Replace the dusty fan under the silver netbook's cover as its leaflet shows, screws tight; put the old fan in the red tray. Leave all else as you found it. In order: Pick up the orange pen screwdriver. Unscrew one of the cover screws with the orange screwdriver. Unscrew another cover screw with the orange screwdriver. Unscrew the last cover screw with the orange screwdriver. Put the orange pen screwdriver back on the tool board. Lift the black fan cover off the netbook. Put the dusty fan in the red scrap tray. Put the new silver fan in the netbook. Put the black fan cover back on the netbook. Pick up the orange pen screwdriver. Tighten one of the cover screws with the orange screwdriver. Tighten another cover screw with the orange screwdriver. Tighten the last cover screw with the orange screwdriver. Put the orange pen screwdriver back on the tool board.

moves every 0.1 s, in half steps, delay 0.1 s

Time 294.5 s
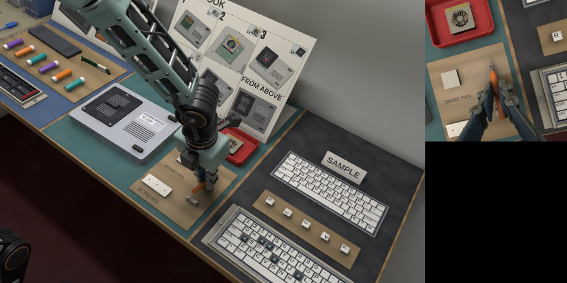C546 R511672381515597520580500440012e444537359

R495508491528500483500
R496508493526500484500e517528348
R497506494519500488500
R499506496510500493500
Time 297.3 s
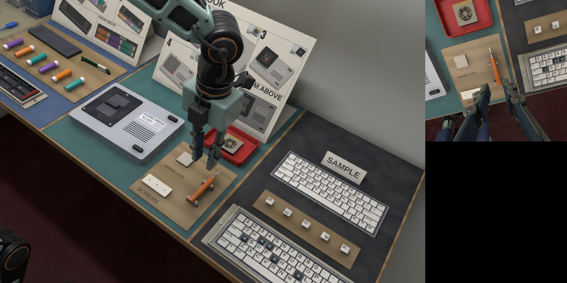C546 R509648378500600500580500440026e435532368

hold
R500500500
hold
hold
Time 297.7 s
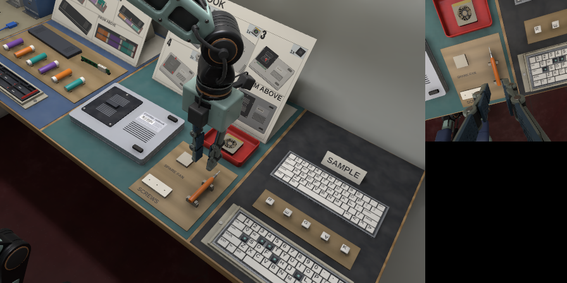C546 R509648378500600500580500440026e435532368

hold
hold
hold
hold
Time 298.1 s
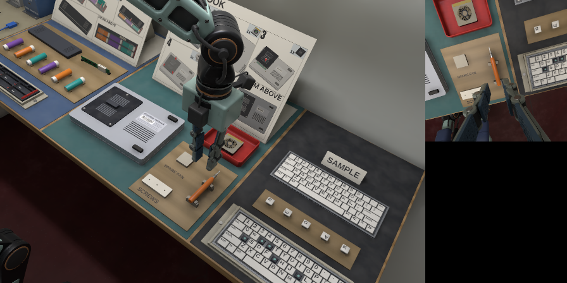C546 R509648378500600500580500440026e435532368

done
